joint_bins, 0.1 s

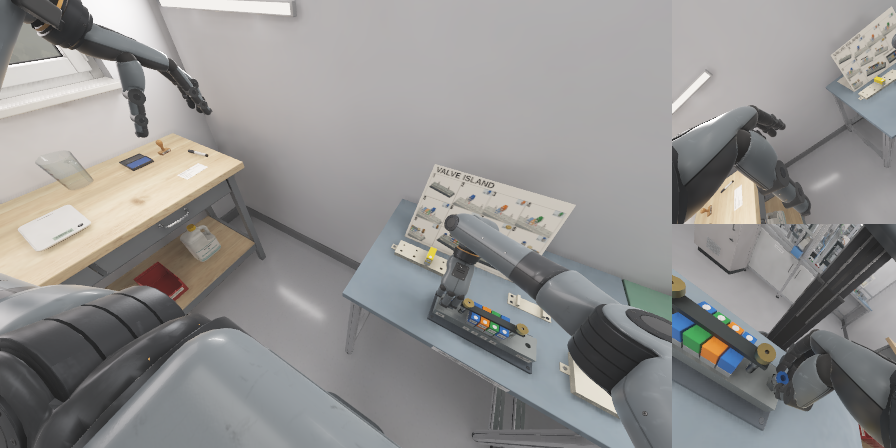R joints 68 20 -80 48 105 -97 -138, 544 -100 76, 1 -1 -100, -100 3 -1, 11, tips 16 34 122, 25 64 124, 6 60 122, -13 40 64. L joints -40 76 85 120 101 -98 11, 331 510 551, 0 0 -100, -100 0 0, 96, tips 17 13 122, 29 -106 123, 6 -107 125, -18 -107 121. Torso joints 815. Base. Camera 120 42 719, 58 35 -74, 51 -86 0

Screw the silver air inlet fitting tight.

122 142 133 142 137 146 161 0 127 124 131 128 130 129 128 129 129 128 128 128 128 128 128 128 128 128 128 255 128 128 128 128 128 128 128 128 128 128 128 128 128 128 128 128
